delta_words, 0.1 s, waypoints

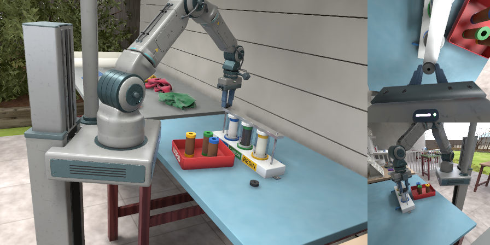R 221 380 1340, -1 100 0, -74 -1 -67, 31. Base. Camera 557, 3 34 94, 100 -7 0

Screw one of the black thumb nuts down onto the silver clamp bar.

R down 1 tipnear 1 cw 30 close 4 B500500499
